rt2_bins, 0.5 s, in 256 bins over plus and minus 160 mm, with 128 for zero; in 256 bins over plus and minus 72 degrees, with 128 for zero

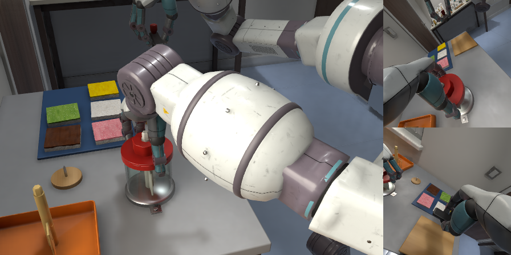R 457 -561 227, -1 -1 -100, 93 -38 0, 21, tips 21 36 153, 30 78 154, 6 78 154. L 660 -285 112, 1 0 -100, 17 99 0, 102, tips 25 5 155, 28 -118 155, 4 -117 154. Base. Camera 966 285 599, -49 -67 -56, -80 60 0

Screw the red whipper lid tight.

0 128 128 128 128 128 128 241 128 128 128 128 128 128 128 128 128 128 128 128 128 128 119 70 122 128 127 128 128 128 129 128 129 128 128 128
